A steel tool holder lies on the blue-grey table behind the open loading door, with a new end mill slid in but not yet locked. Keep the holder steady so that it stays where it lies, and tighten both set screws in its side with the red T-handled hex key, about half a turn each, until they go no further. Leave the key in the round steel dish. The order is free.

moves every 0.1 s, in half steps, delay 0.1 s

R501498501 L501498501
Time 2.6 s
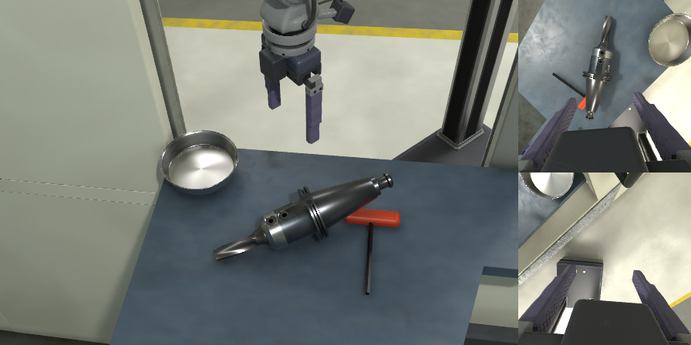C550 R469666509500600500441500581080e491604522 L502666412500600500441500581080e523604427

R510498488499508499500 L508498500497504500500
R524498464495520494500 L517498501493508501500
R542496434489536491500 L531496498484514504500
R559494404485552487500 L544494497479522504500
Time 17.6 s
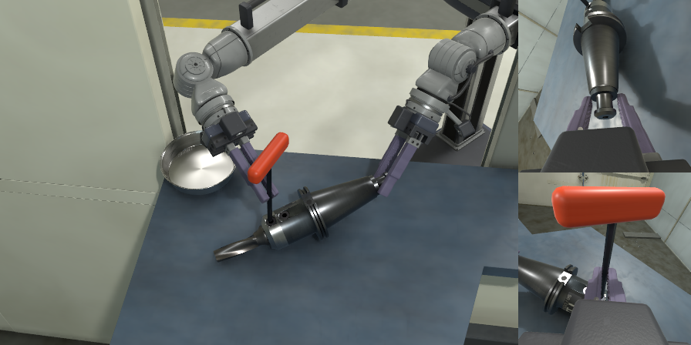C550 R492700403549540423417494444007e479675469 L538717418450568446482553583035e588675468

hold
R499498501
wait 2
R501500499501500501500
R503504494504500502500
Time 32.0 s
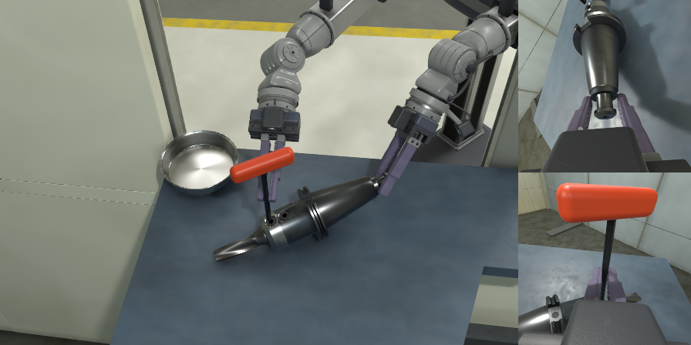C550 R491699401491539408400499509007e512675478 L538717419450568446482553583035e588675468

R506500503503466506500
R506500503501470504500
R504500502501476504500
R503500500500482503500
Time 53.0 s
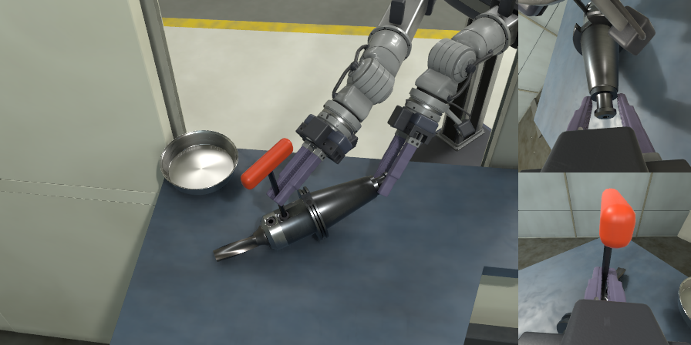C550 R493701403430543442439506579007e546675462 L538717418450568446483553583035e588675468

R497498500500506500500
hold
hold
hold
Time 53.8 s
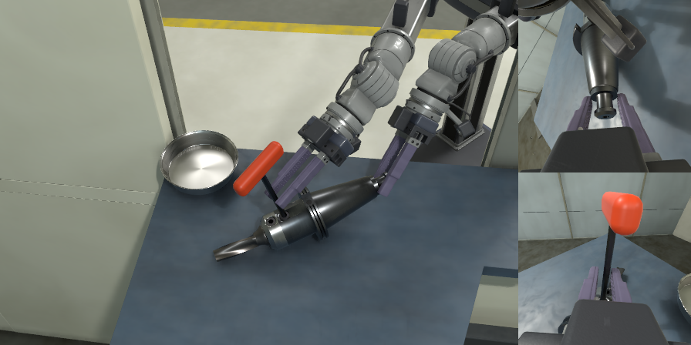C550 R493702403435543438434508575017e545675465 L538717418450568446483553583035e588675468

R500494500494460497500
R501492499494460497500
R501492499494460497500
R500494500496460496500
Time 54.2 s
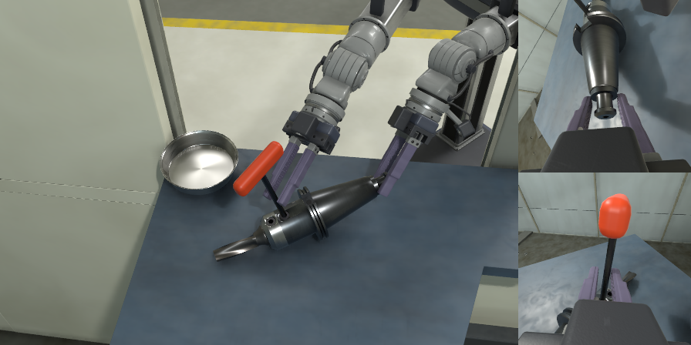C550 R493701402455542421417512554017e534675473 L538717418450568446483553583035e588675468

R500494500496460496500
R504494499496458496500
R504492499496458496500
R504492499496456496500
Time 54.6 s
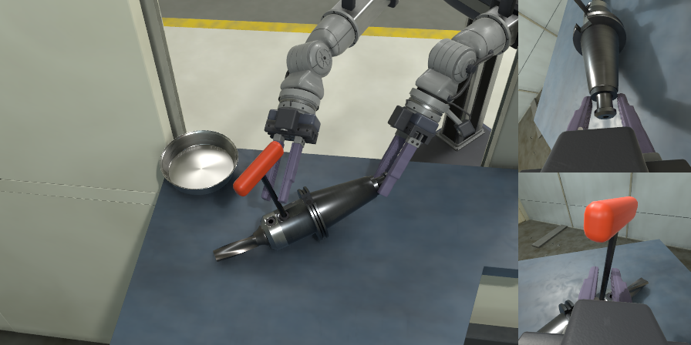C550 R493700402479541411406516529017e521675478 L538717418450568446483553583035e588675468

R503492500497456497500
R503494500497456497500
R503494500497460497500
R503494500499466499500
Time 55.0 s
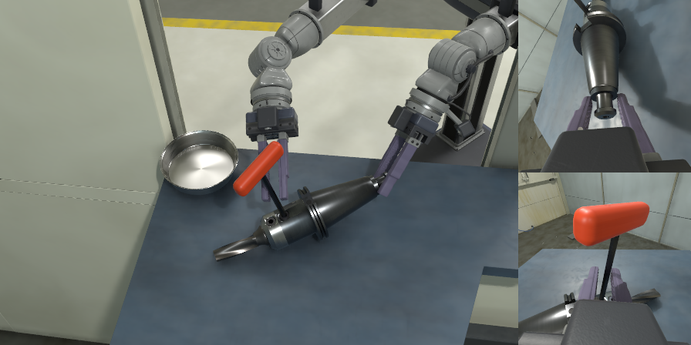C550 R494699402507539408402518500017e506675478 L538717418450568446483553583035e588675468

R503494503499474499483
hold
hold
hold
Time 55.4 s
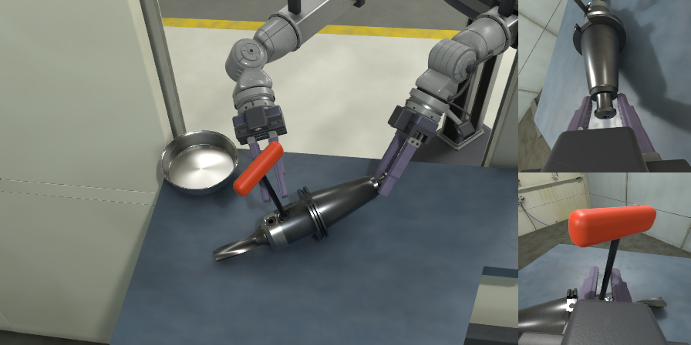C550 R494699402518538409402518489015e500675477 L538717418450568446483553583035e588675468

hold
R499498501
R499498501501506501500
R499498501501522501500
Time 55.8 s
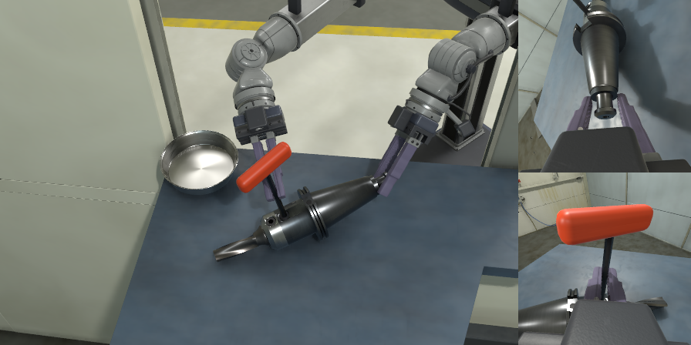C550 R494699402518538409402519489007e500675477 L538717418450568446483553583035e588675468

R499500501500540503500
R499500501501558504500
R496500501503564506500
R497500500503554506500
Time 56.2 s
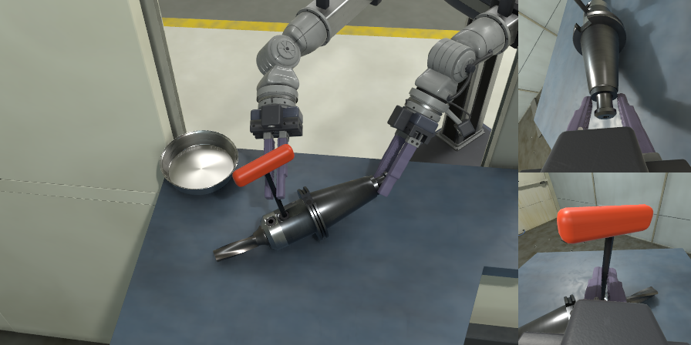C550 R493699402484539409404516524007e519675479 L538717418450568446483553583035e588675468

R497500500501544504500
R497500500501540504500
R499500501503538506500
R500500500504536504500
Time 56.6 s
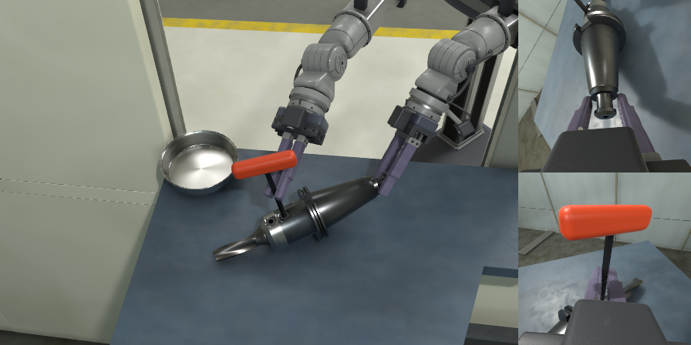C550 R493699402457539419415512551007e533675475 L538717418450568446483553583035e588675468

R499500501503536503500
R499500501503536503500
R499500501503538503500
R496500501506540503510
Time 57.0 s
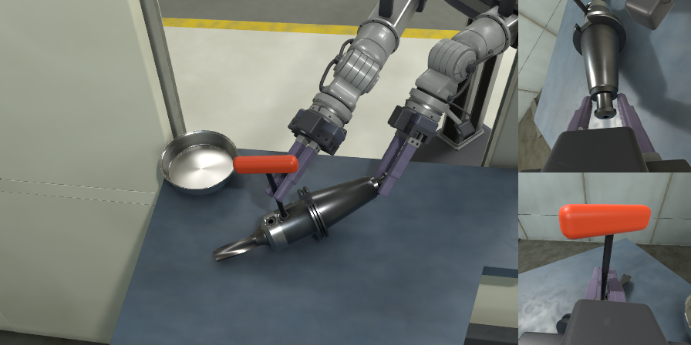C550 R493699403437539433430508571007e543675468 L538717418450568446483553583035e588675468

R499498501503532503500
R499498501
hold
hold
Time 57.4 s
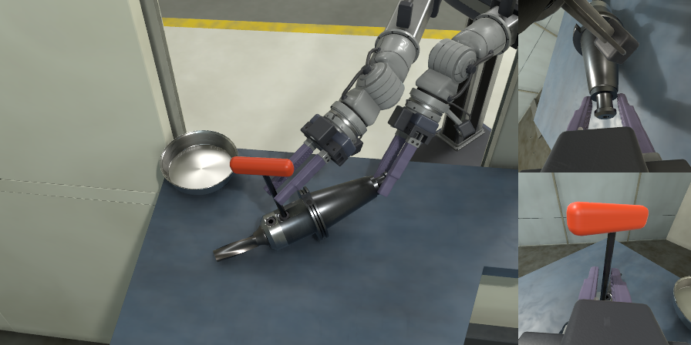C550 R492699403427538443440506580017e548675462 L538717418450568446483553583035e588675468

R500498500499496499500
R500498500497486497500
R500498500497474497500
R501498501496464496500
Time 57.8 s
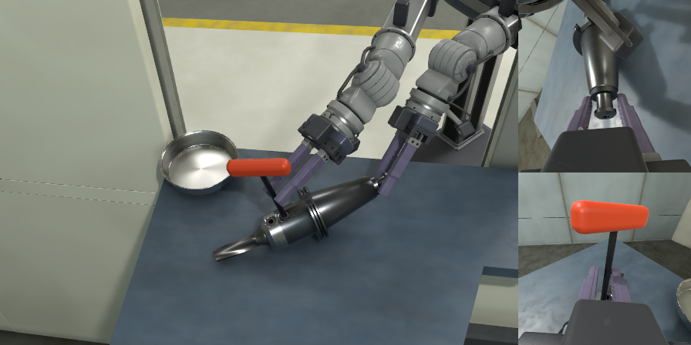C550 R492699402431539438436507576017e546675463 L538717418450568446483553583035e588675468

R501498501496462496500
R501496501496462496500
R501496499497462494500
R501498499497462494500
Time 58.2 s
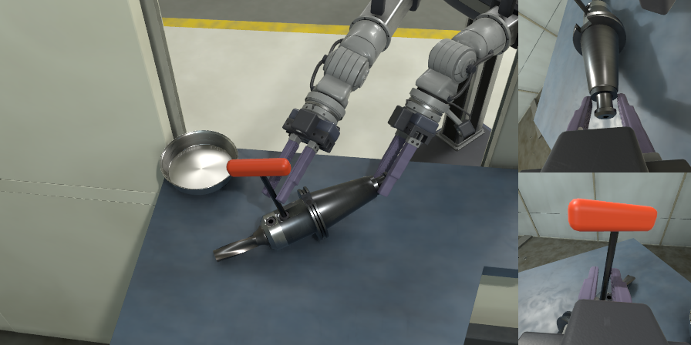C550 R493699402453539420417512554017e535675474 L538717418450568446483553583035e588675468

R501498499499462496500
R504496499499460496500
R504496499499458496500
R504496499499456496500
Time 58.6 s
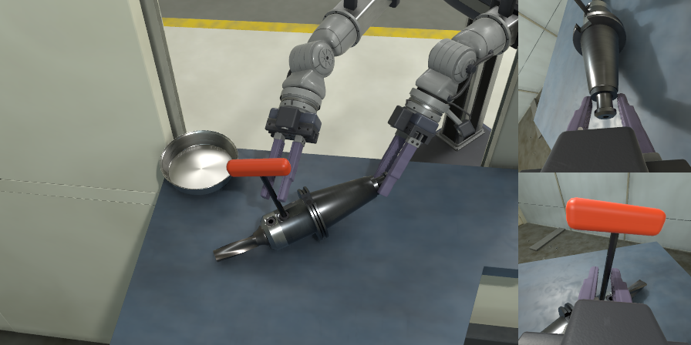C550 R493699402477539411406515531017e522675478 L538717418450568446483553583035e588675468

R503496500499456496500
R506496500499456496500
R504496502500458497500
R504496502500464497500
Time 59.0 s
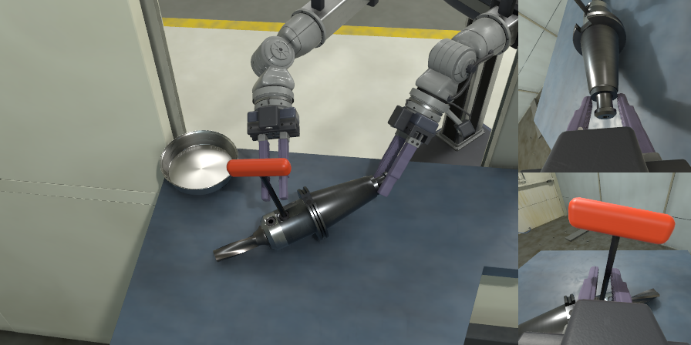C550 R494699402505539408402518502017e507675479 L538717418450568446483553583035e588675468

R501496501500472497483
R501498501501484499500
hold
R501498501500498500500
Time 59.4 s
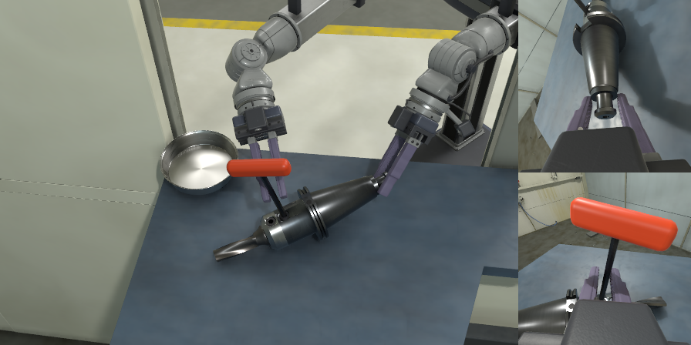C550 R494699402518539409402519489009e500675477 L538717418450568446483553583035e588675468

hold
hold
hold
hold
R500498503500518503500
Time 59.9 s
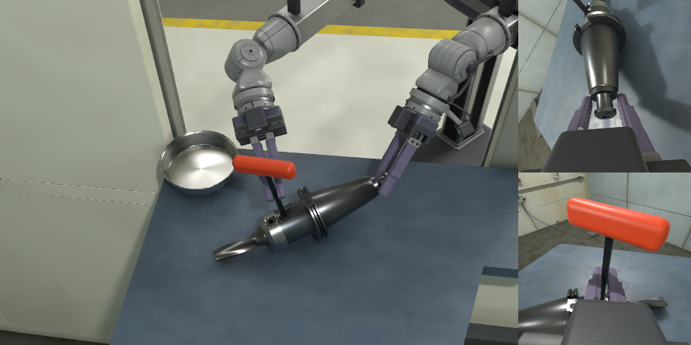C550 R494699402518539410403519488007e500675477 L538717418450568446483553583035e588675468

R500498503500536503500
R498498504500554506500
R496500501501562504500
R496498501501558504500
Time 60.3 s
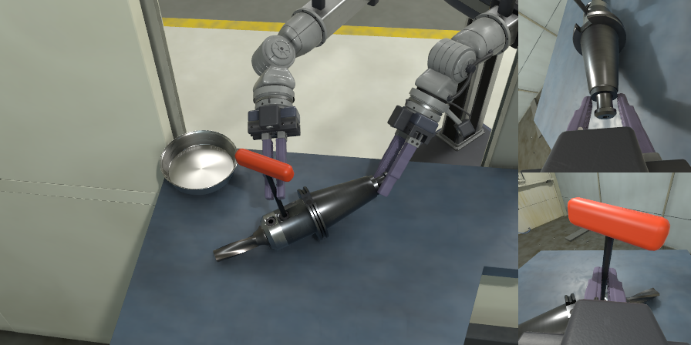C550 R494699402493539408402517515007e511675479 L538717418450568446483553583035e588675468

R499498501501546504523
R500496500500526503500
hold
hold
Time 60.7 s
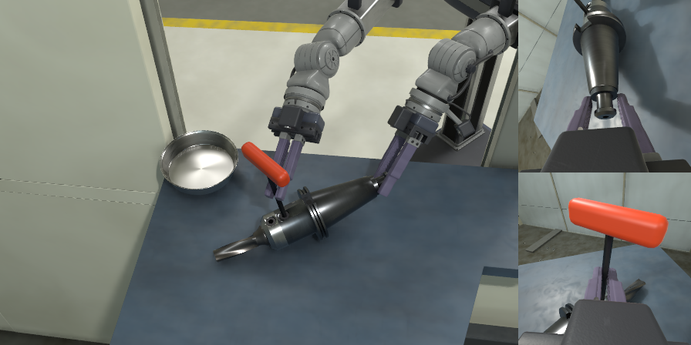C550 R493699402467539414410514541007e528675477 L538717418450568446483553583035e588675468

hold
hold
hold
hold
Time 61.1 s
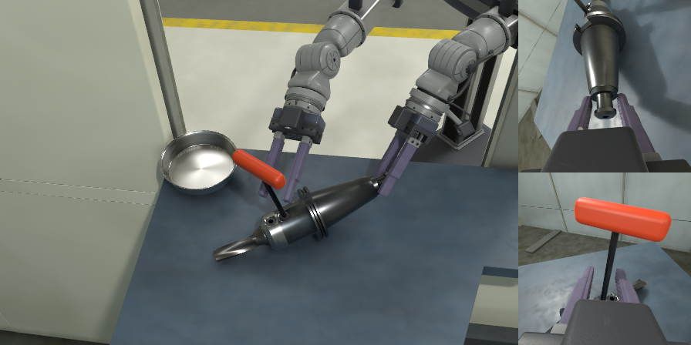C550 R493699402467539414410514540030e528675477 L538717418450568446483553583035e588675468

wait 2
R500498503500490500540
R500498503500478497540
R497496503499468496540
R500494500499460496540
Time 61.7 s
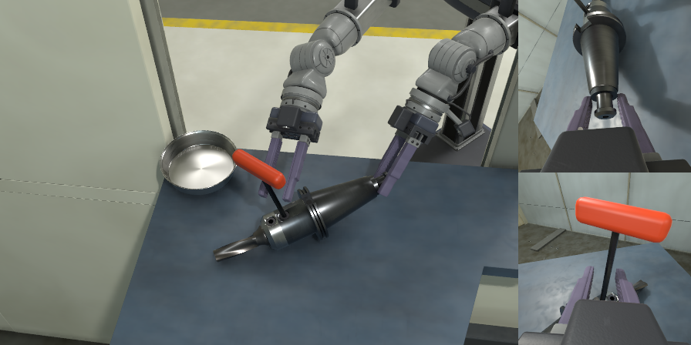C550 R493699402476539411406515532036e521675479 L538717418450568446483553583035e588675468

R499492501497456497539
R500492503497454497500
R500492503497454497500
R501494501497454497500
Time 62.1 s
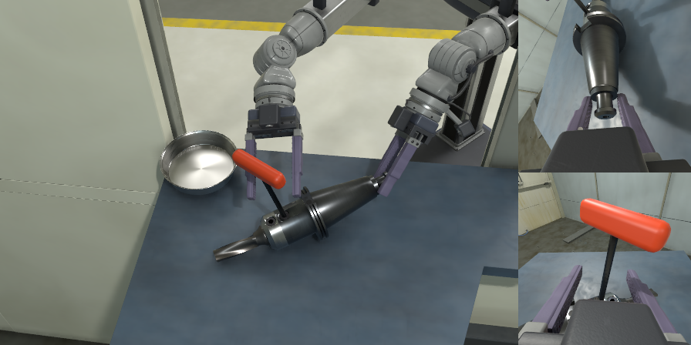C550 R493698402504537407402518503072e505675479 L538717418450568446483553583035e588675468

R500494503499454499500
R501494501499454499500
R501492501499452499500
R501490501499452499500
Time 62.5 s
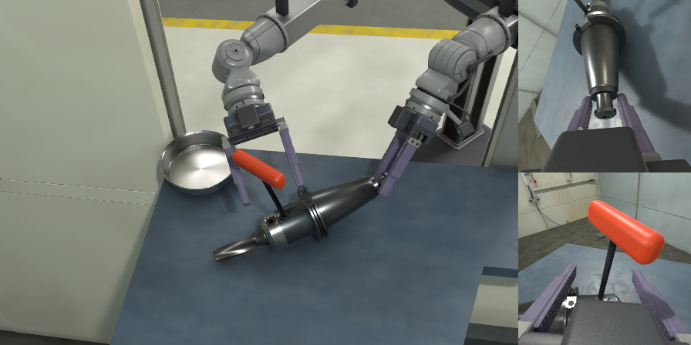C550 R493697402533536413406519472079e488675474 L538717418450568446483553583035e588675468

R500486500496454498500
R502478496492456497500
R503466492486456494500
R505454487482462489460
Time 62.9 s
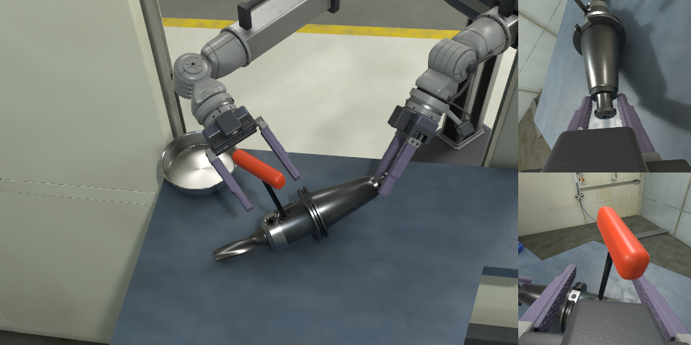C550 R494695402560531426420518443079e473675464 L538717418450568446483553583035e588675468

R506446483481478485460
R509444481482492484460
R509452483486500485460
R506462489489502488460
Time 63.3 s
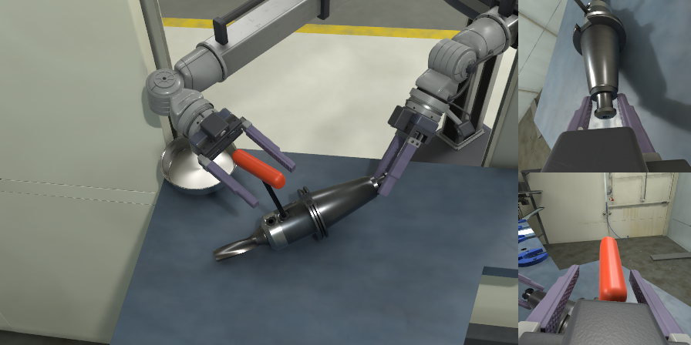C550 R495685398572516432430517430062e468675458 L538717418450568446483553583035e588675468

R503476494493504493460
R501488499497504497460
R500496500500506500460
R499496499500510500500
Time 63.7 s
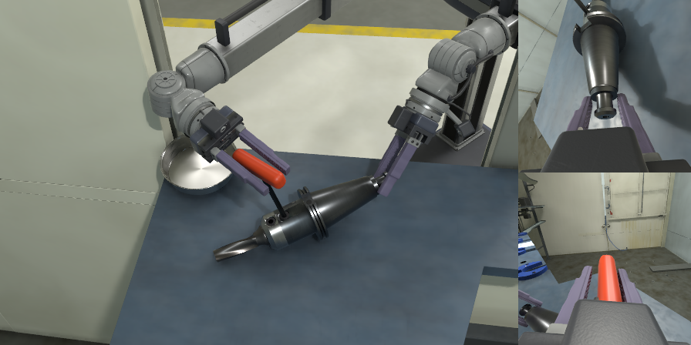C550 R495682397571510430429517431026e470675459 L538717418450568446483553583035e588675468

R496496498500518500500
R492498494503526497500
R478504488515530486500
R465508483523532475500
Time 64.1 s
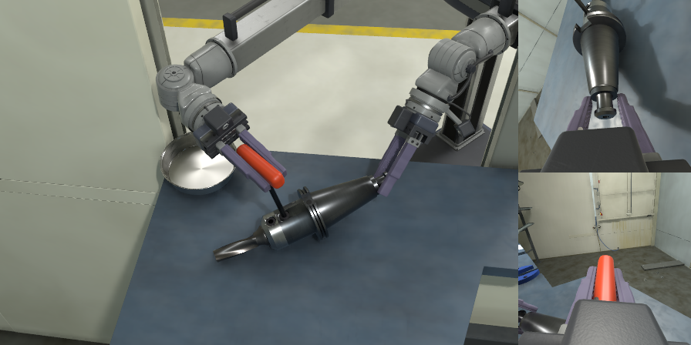C550 R494682396561511422422521441022e474675463 L538717418450568446483553583035e588675468

R464510485522536477500
R471508489515538484500
R476504489509540489500
R479504489506542492500
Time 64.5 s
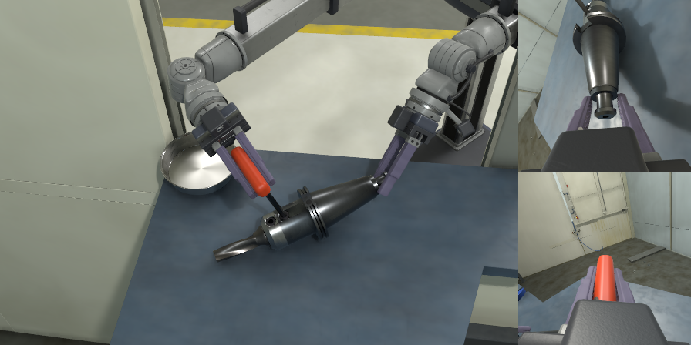C550 R489683394546514412415536461022e479675467 L538717418450568446483553583035e588675468

R478502488503546494500 L499498501
R478502488502546496500
R476502489502544496500
R475502491502540496500
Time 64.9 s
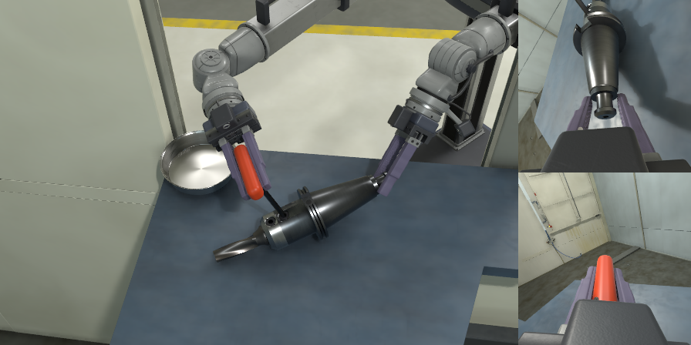C550 R487684393526515405409538482023e490675471 L538717418450568446483553583035e588675468

R475502493502536496500
R475500493500534497500
R475500493500530497500
R475500493500526497500
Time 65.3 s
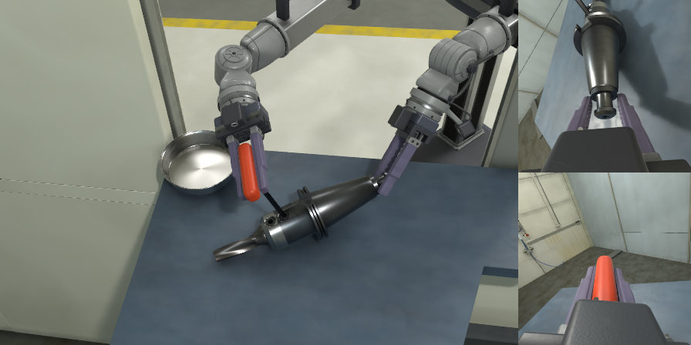C550 R486684393511515402408538496023e497675473 L538717418449567446483553583035e588675468

hold
hold
hold
R490494498496510507500
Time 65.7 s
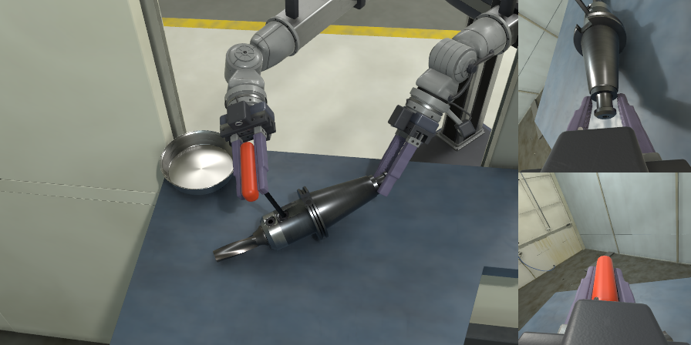C550 R486684393506516401408538501023e499675473 L538717418449567446483553583035e588675468

R504488502492504518533
R515484505491494519500
R520486506492486518500
R517488509495482515500
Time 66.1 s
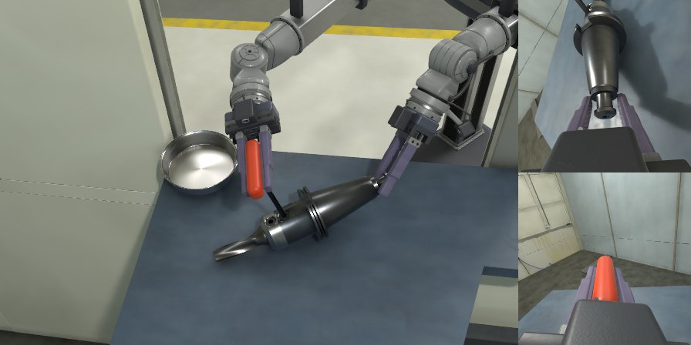C550 R488683393507513401404528497022e501675474 L538717418450567446482553583035e588675468

R514496512500480514500
R511506512504478510500
R508516514508476506500
R506532521517478503500
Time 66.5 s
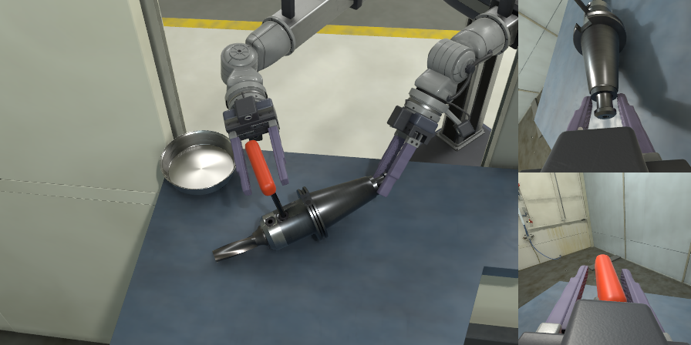C550 R492683395521513403403518481055e495675474 L538717418450567446482554583035e588675468

R506548530524484505500
R506554530527504505500
R505550528524524505465
R504532519517536503500
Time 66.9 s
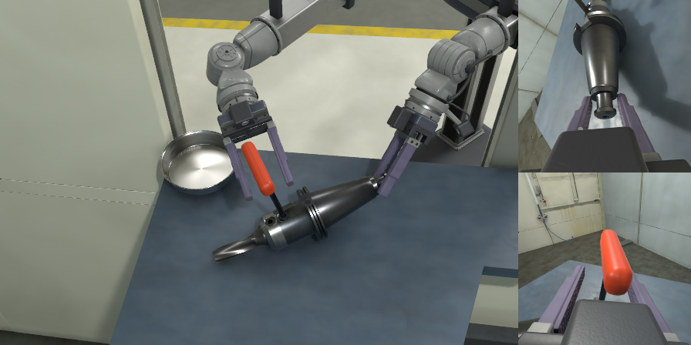C550 R492693400525528407404519480055e496675477 L538717418450567446482554583035e588675468

R502518511510540505500
R501506504506544503500
R500502503503544503500
R499500501503544503500
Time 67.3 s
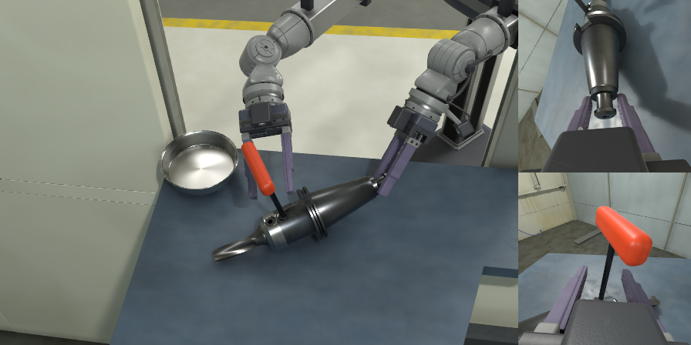C550 R493697402498535406402518509039e512675480 L538717418450568446482554583035e588675468

R497500503501542504500
R500498503503542506500
R498498504503542506500
R500498503501540504500
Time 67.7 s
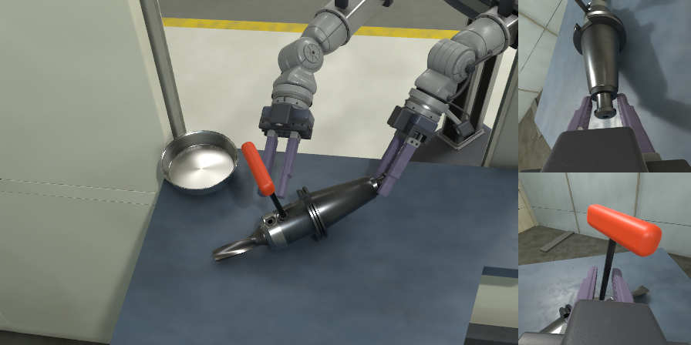C550 R492697402470536412408514537020e527675478 L538717418450568446482554583035e588675468

R500498503503536503500
R500498503503532503500
R498498504503530503480
R498498504503524503500
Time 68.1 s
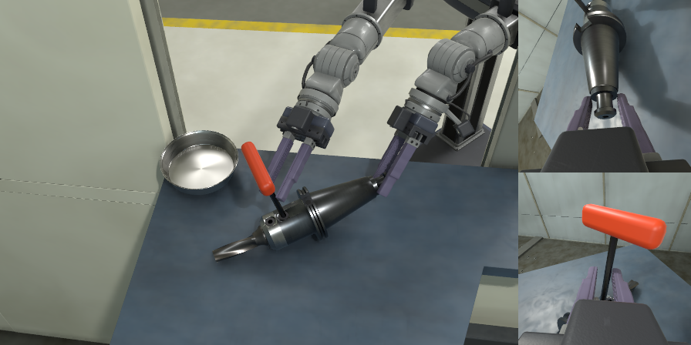C550 R492698402449536422419511558020e538675472 L538717418450568446483554583035e588675468

R497496503501516501500
R497496503501510501500
hold
R500498503
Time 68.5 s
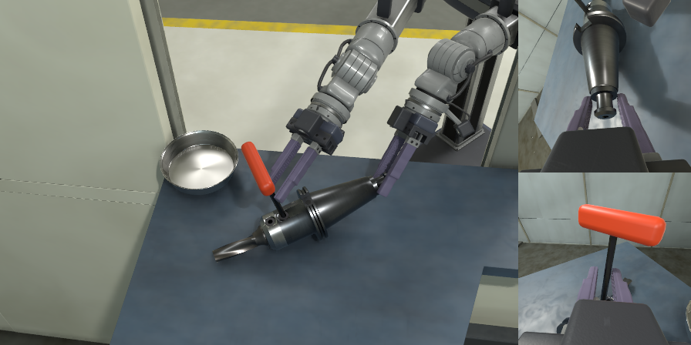C550 R492698402441536428425509566010e541675470 L538717418450568446483554583035e588675468

hold
hold
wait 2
R501492504497500500500
R501486504496502501500 L500496503501500501520
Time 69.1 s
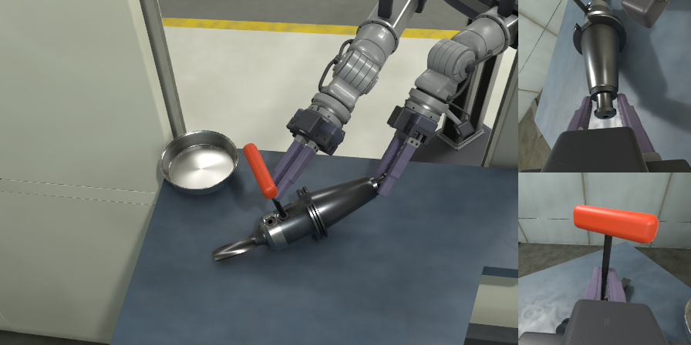C550 R492698402441536428425509566007e541675470 L538717418450568446483554583035e588675468

R503478506494502505500
R504474507491502505500
R501480510487502498500
R495490513485506487500 L500496503
